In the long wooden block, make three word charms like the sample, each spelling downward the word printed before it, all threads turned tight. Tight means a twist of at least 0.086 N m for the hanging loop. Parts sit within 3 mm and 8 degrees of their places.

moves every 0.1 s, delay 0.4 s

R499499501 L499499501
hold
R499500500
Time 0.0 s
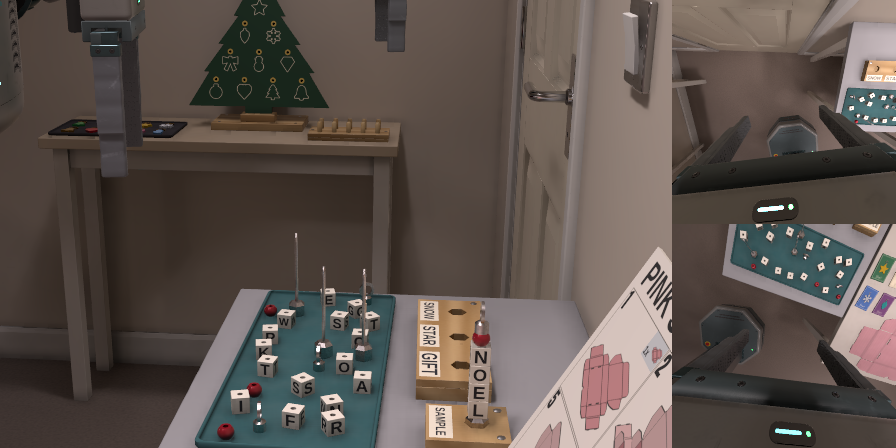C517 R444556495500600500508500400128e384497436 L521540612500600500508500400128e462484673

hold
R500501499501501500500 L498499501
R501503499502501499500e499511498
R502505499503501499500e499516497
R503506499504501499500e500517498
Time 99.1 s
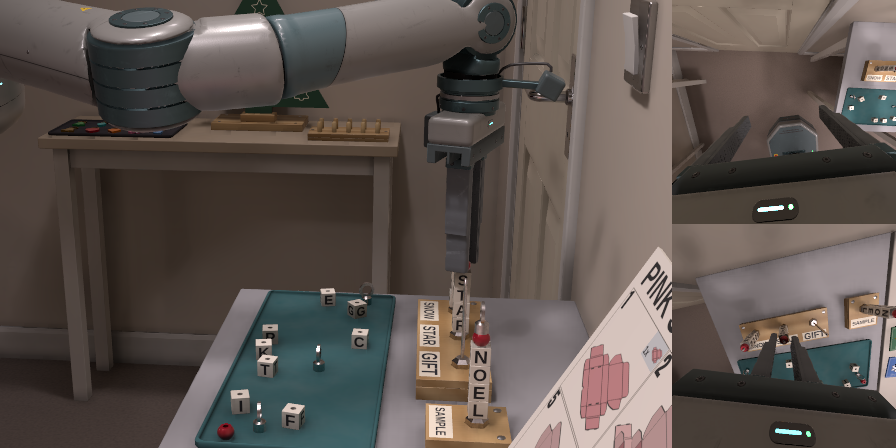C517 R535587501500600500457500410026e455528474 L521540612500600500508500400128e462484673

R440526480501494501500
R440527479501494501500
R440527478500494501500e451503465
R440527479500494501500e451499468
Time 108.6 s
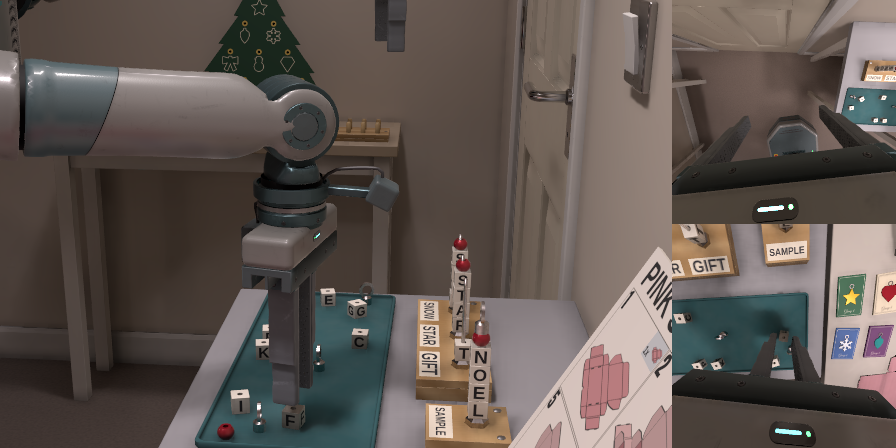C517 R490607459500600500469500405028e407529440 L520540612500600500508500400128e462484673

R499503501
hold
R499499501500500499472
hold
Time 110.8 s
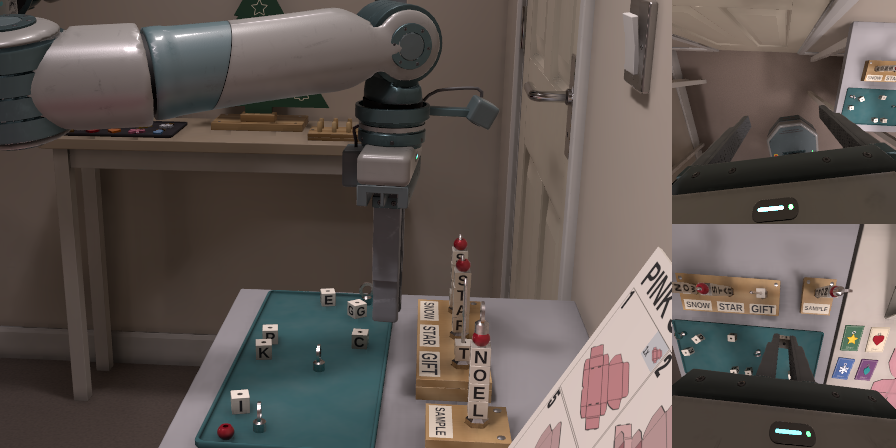C517 R515589472499600500484500401018e430528452 L520540612500600500508500400128e462484673

R519495512
hold
hold
R499498500500500499500
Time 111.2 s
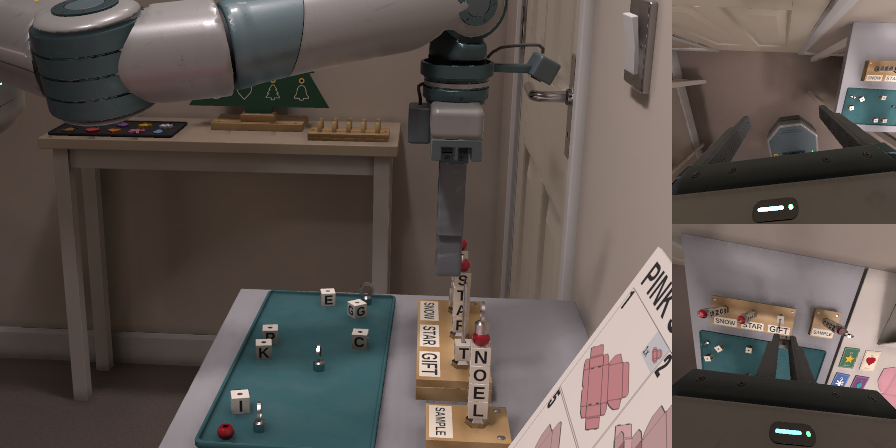C517 R530581481500600500492500400018e446525464 L521540612500600500508500400128e462484673

hold
R499499501
R499501502
R499506501
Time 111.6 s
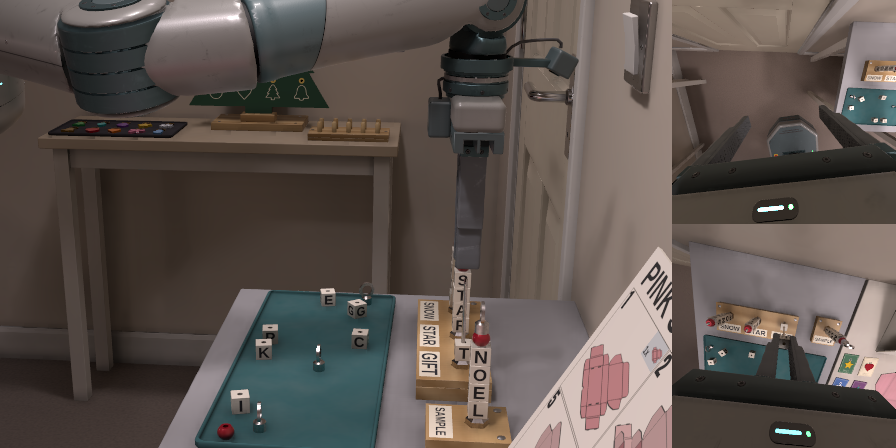C517 R534580482500600500494500400018e450524469 L520540612500600500508500400128e462484673

R499509501
R499512501
R499518501
R499528501
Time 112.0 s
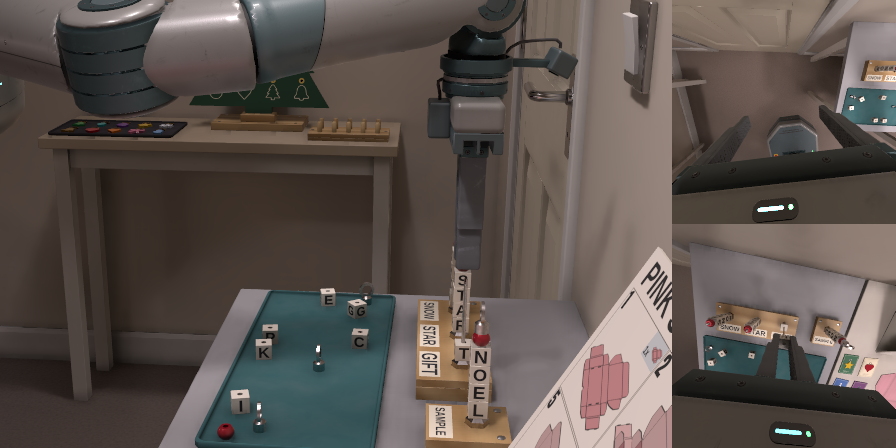C517 R534581483500600500494500400018e450525468 L520540612500600500508500400128e462484673

R499537501
R498541501
R499537501
R498527501
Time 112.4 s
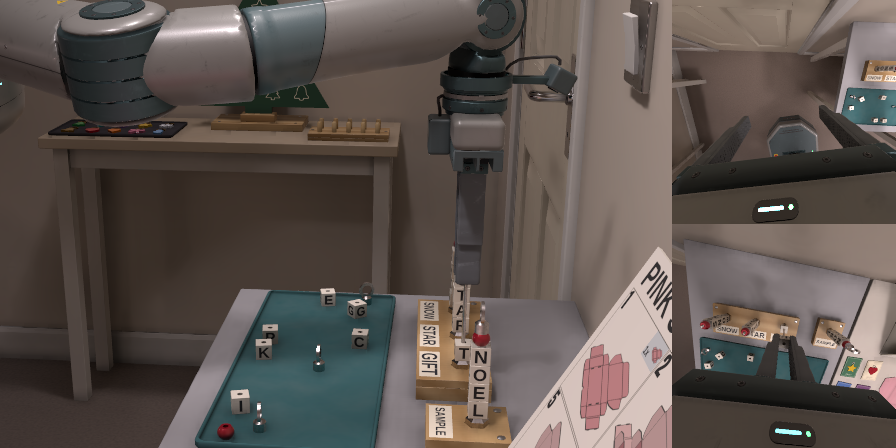C517 R534586483500600500494500400018e450526468 L520540612500600500508500400128e462484673

R499515501
R499506501
hold
hold
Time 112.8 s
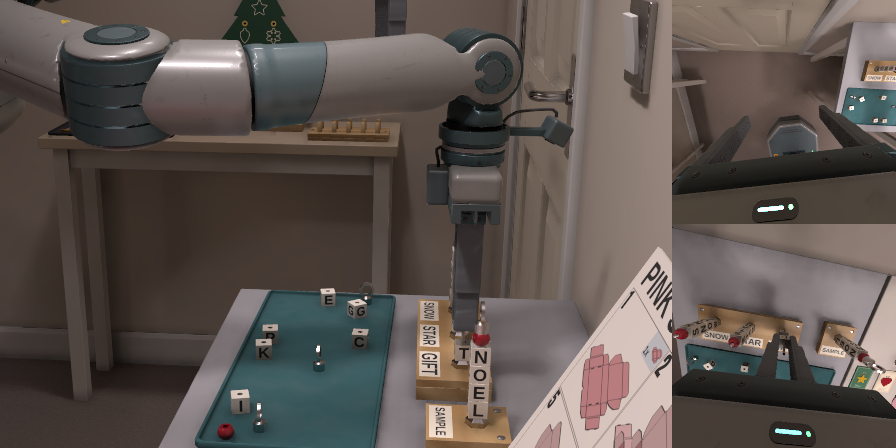C517 R534599482500600500494500400018e450532469 L521540612500600500508500400128e462484673

hold
R498499501500500500511
hold
hold
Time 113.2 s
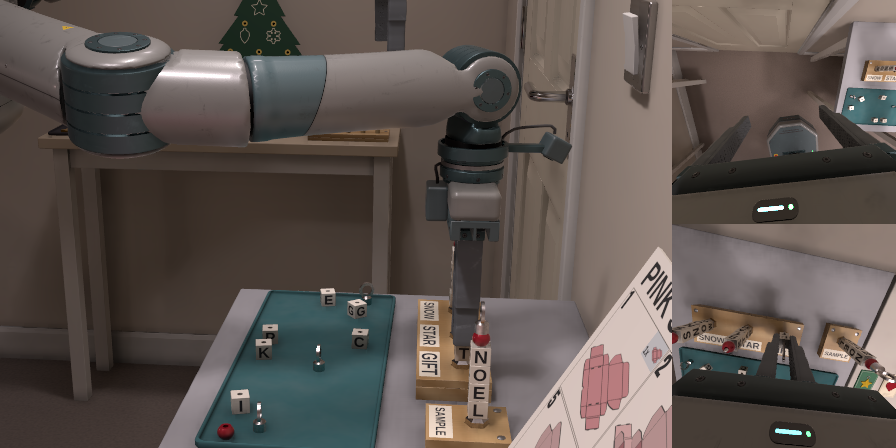C517 R534602482500600500494500400018e449534469 L520540612500600500508500400128e462484673

R499498501
R498492501
R495482501
R482477500500505500500
R462480498500514500500
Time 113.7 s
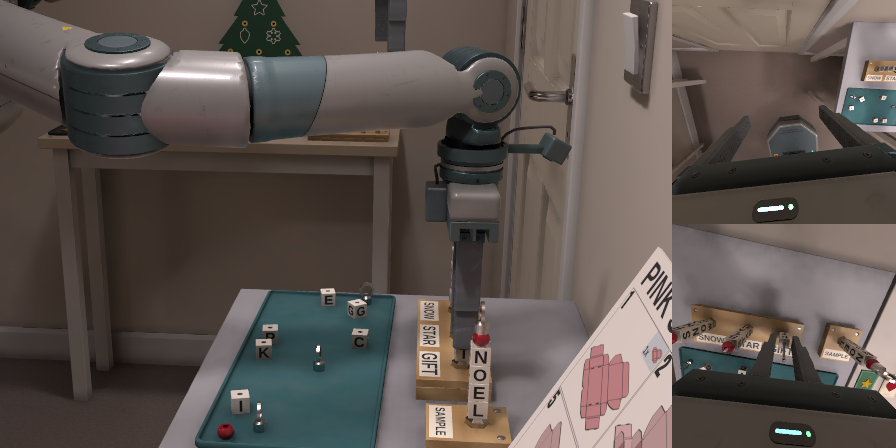C517 R534602482500600500494500400029e449534469 L521540612500600500508500400128e462484673

R444491493500525500500
R435501487500536500500
R434507482500543500500
R434510480501547500500
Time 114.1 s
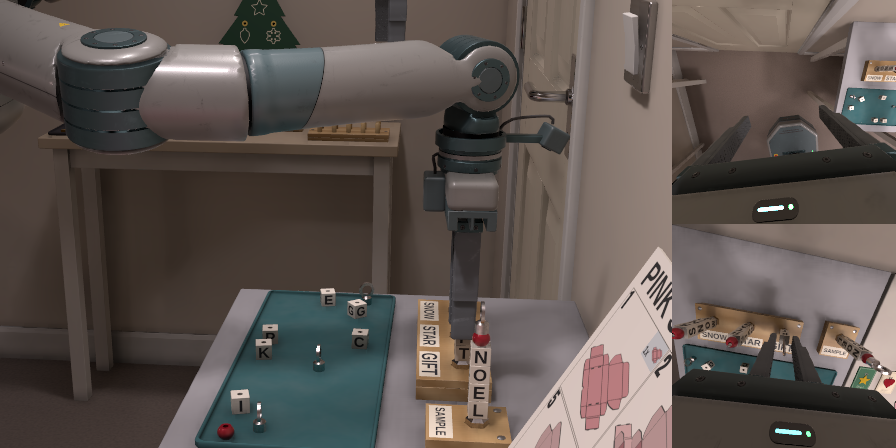C517 R533598483500600500493500400029e448532467 L521540612500600500508500400128e462484673

R435511480501548501500
R435511480501548501500
R436511480501548501500
R437510480501547500500
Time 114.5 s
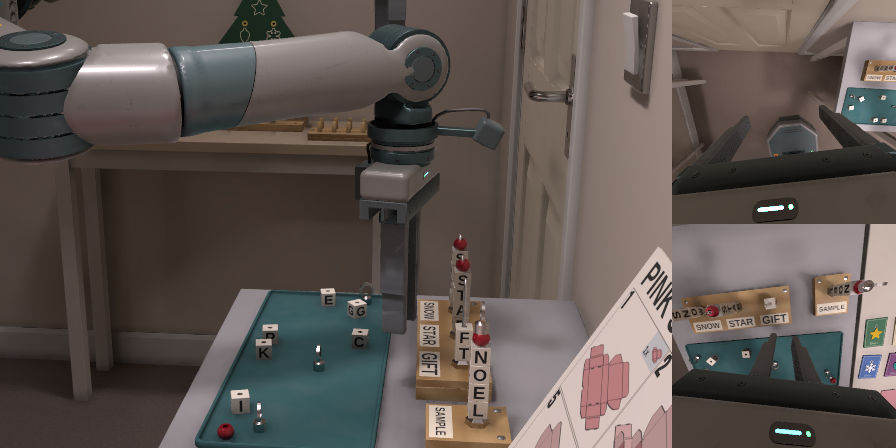C517 R514597479501600499460500408029e432532453 L520540612500600500508500400128e462484673

R444509482501541500500
R456506486500532500500
R471504492500521501500
R485502497500511501500
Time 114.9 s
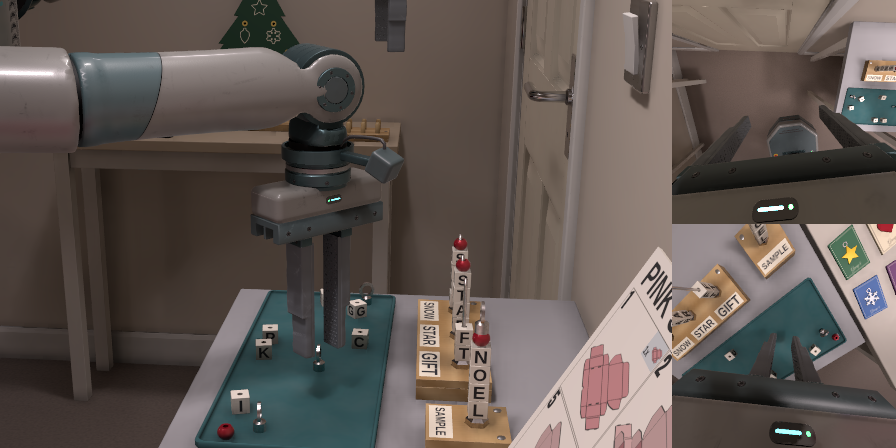C517 R493601472501600500418500443029e413530442 L520540612500600500508500400128e462484673

R494500499
hold
hold
hold
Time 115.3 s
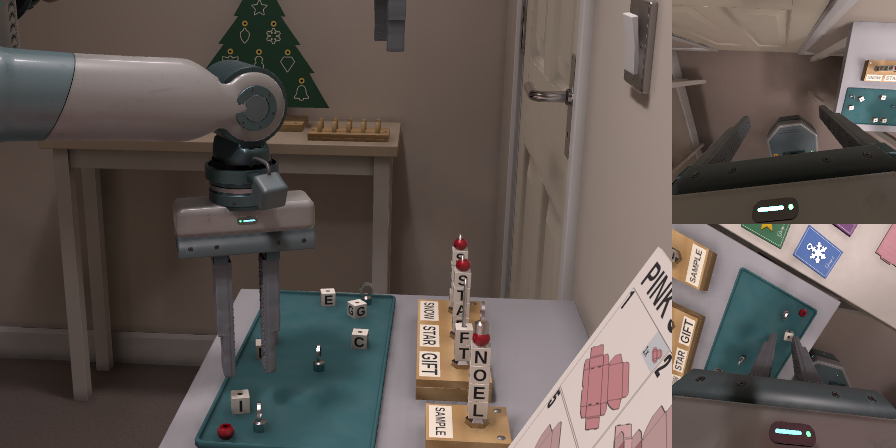C517 R478604467501600499402501480029e398526437 L520540612500600500508500400128e462484673

R498506501
R498513501
R498519501
R498519501
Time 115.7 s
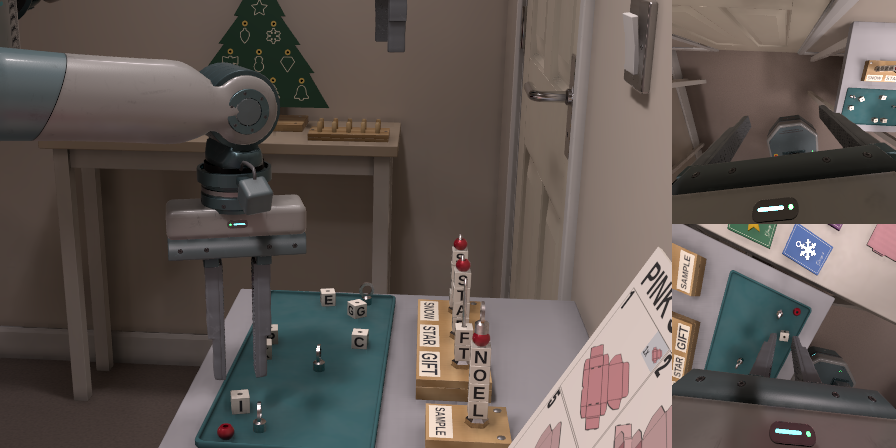C517 R476604467500600500401500483029e397525437 L521540612500600500508500400128e462484673

R499515500
R498511500
R499506500
R499502501
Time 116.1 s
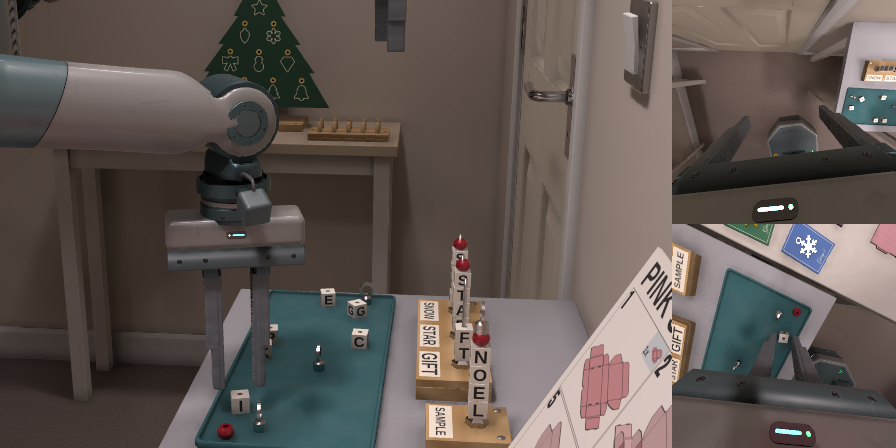C517 R476608467500600500401500483029e397526437 L520540612500600500508500400128e462484673

hold
R499499501500501500472
hold
hold
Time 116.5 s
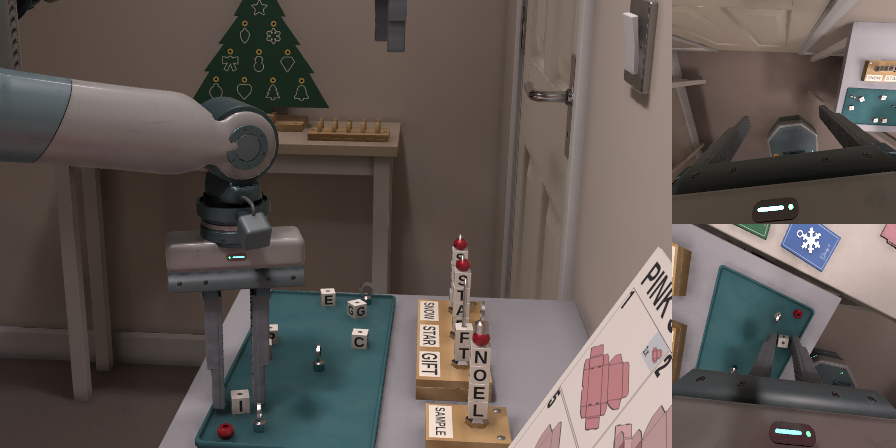C517 R476612466500600500401500483029e398527437 L520540612500600500508500400128e462484673

hold
hold
hold
R505494503500496500500
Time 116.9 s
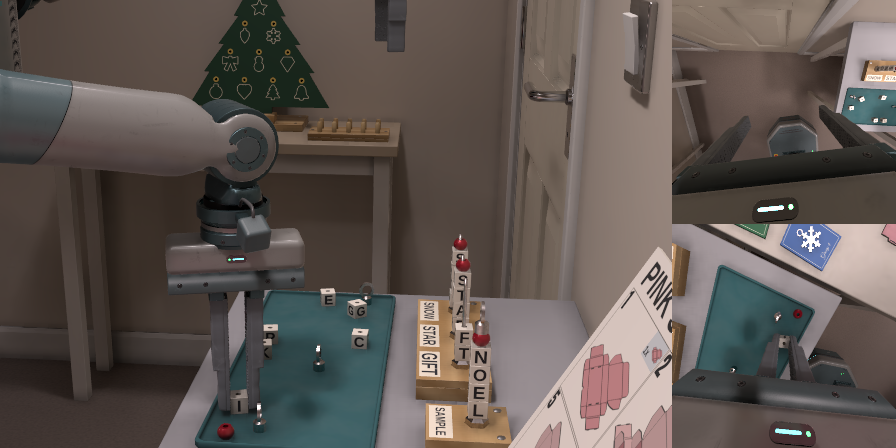C517 R476613467500600500401500484017e398527437 L520540612500600500508500400128e462484673

R513489505500490500500
R526480508500482500500
R536473511500475500500e535506512
R544467513500469500500
R549464515500466499500
R550463516500465499500
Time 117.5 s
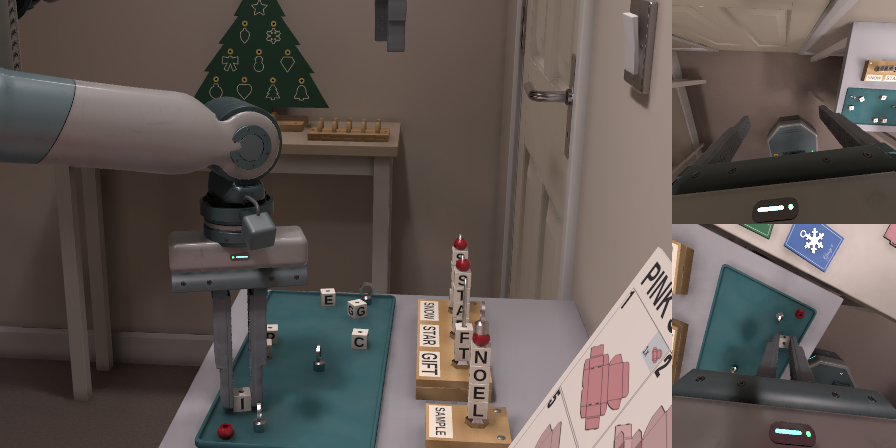C517 R477612467500600500402500480017e399527437 L520540612500600500508500400128e462484673

R550463516499465499500
R550462515499464499500
R551462515499464499500
R552464516499464500500
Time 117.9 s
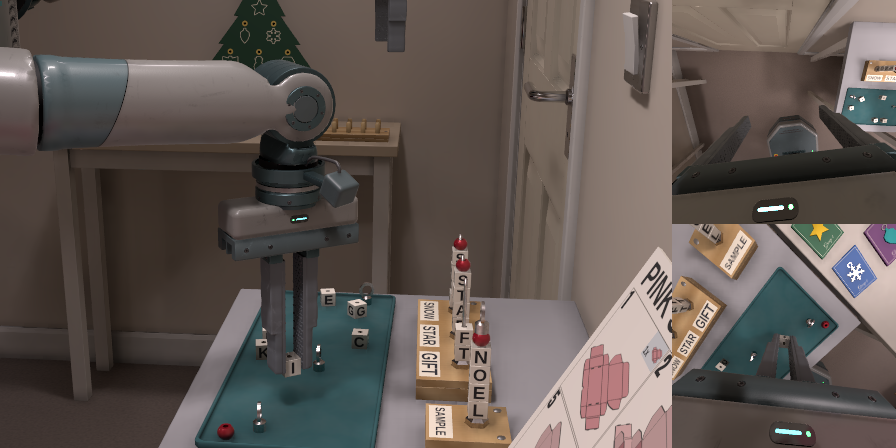C517 R491602470500600501413500451017e411529441 L521540612500600500508500400128e462484673

R552467516499464500500
R553473517499464500500
R551479516499466499500
R543486513499473499500
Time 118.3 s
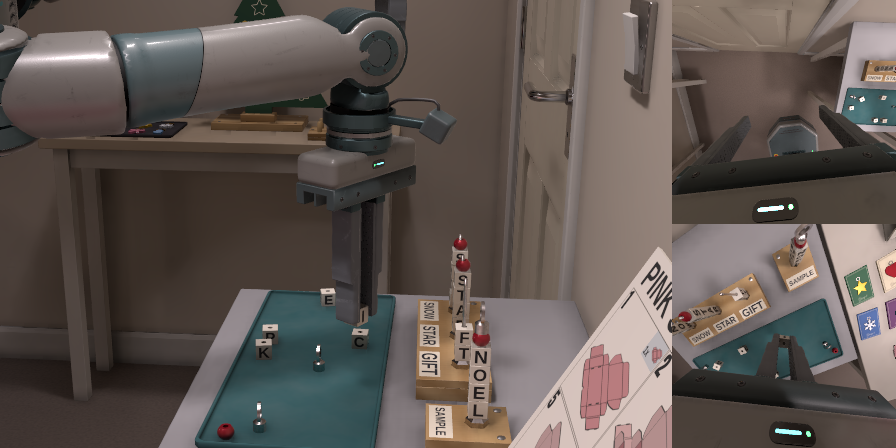C517 R508591475500600501440500420017e426529449 L521540612500600500508500400128e462484673

R531492510499480499500
R518496506
R508498503500495499500
R501499501500498499500
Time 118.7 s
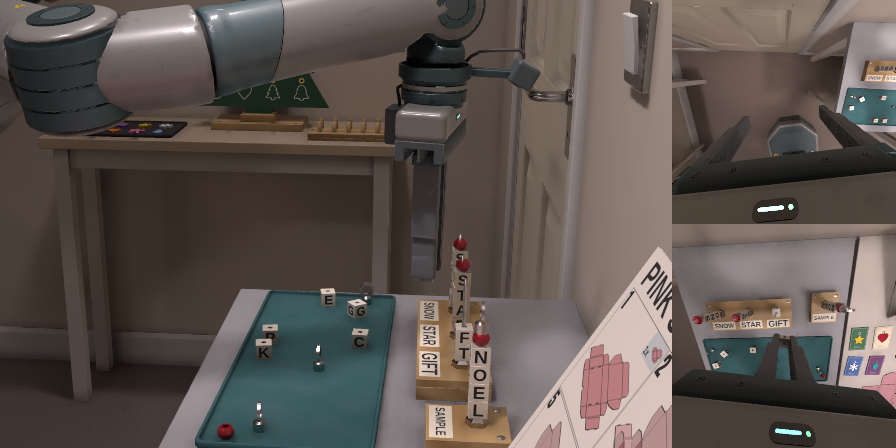C517 R525581480499600500476500403017e443527462 L521540612500600500508500400128e462484673

hold
hold
hold
R499503501
